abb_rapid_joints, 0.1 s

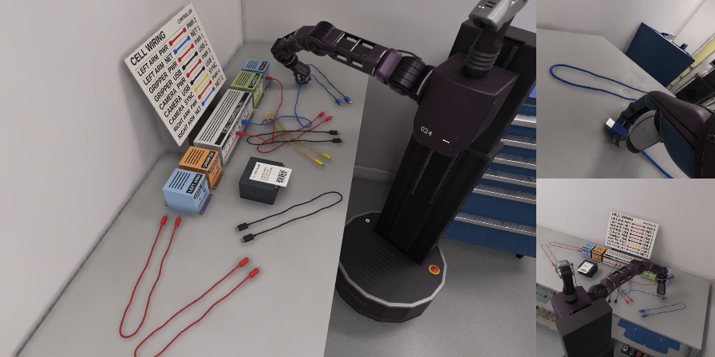R joints 134 77 114 47 -10 75 -35, -19 -663 15, -13 -13 -98, -70 71 0, 13, tips 12 23 105, 20 49 106, 5 48 106, -8 33 56, -18 33 50. Torso joints 632. Base. Camera 993 237 831, -45 -51 -73, -74 67 0
MoveAbsJ [133.9,76.9,114.3,47.3,-9.5,74.8,-35.3], vmax, fine, tool0;
g_MoveTo 13.0;
Set_thumb [12.1,23.3,104.6];
Set_index [20.1,49.4,105.9];
Set_middle [5.5,48.2,105.6];
Set_ring [-8.3,33.5,55.7];
Set_little [-17.6,32.8,50.2];
Set_torso [632.0];
Set_base [0.0,0.0,0.0];

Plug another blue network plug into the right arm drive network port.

g_MoveTo 0.0;
Set_thumb [14.1,38.4,100.2];
Set_index [19.1,42.0,102.9];
Set_middle [5.0,43.2,102.6];
Set_ring [-8.3,33.4,52.7];
Set_little [-17.6,32.8,48.7];
